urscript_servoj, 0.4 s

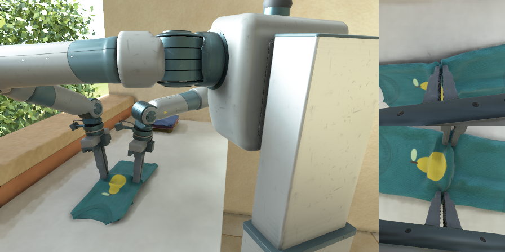R joints 67 -17 -101 89 -118 81 53, 380 276 846, 8 11 -99, 84 -54 0, 6. L joints 84 68 -116 115 82 -60 -75, 448 384 846, -7 -12 -99, 84 -54 0, 6. Torso joints 784. Base. Camera -462 454 1339, 86 -39 -32, -40 -91 3
servoj([1.1737, -0.2975, -1.7621, 1.5554, -2.0650, 1.4173, 0.9196]) # right
rq_move(243) # right
servoj([1.4727, 1.1837, -2.0293, 2.0098, 1.4257, -1.0516, -1.3091]) # left
rq_move(244) # left
set_torso([0.784])
set_base([0.000, 0.000, 0.0000])

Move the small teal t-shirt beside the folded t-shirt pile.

servoj([1.2222, -0.2991, -1.7129, 1.5994, -2.0199, 1.4670, 0.9373]) # right
rq_move(245) # right
servoj([1.5452, 1.2148, -2.0131, 2.0545, 1.4752, -1.1234, -1.3139]) # left
rq_move(245) # left
set_torso([0.787])
set_base([0.000, 0.000, -0.0002])
